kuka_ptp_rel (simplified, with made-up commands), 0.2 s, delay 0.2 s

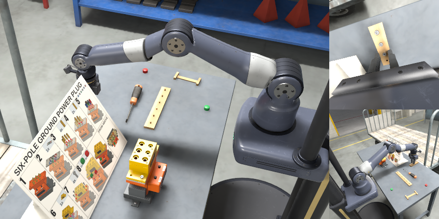R joints -6 77 29 0 74 5, 720 72 858, 0 1 -100, 3 -100 -1, 25. Torso joints 541. Base. Camera 187 1100 1893, 17 -72 -68, -96 -27 4

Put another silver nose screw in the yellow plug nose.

PTP_REL {A1 -0.05, A2 0.01, A3 0.02, A4 -0.04, A5 0.04, A6 -0.44}
GRIP(6.9)
